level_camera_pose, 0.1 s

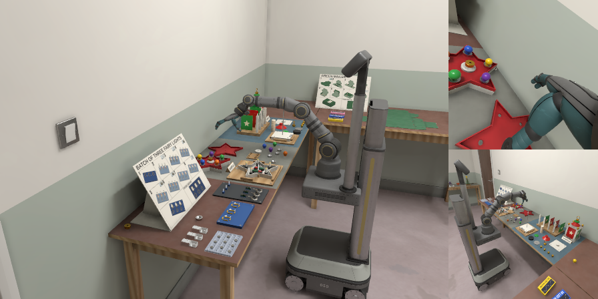R 19 714 2101, -9 98 -16, -100 -9 -1, 81, tips 13 -31 89, 17 110 89, 3 110 91. Base. Camera 1640, 0 37 93, 100 1 0
R505678775491598484400491499081t500500500i500500500m500500500 B500500500

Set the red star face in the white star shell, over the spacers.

R504684779499600497400499502081i500499501
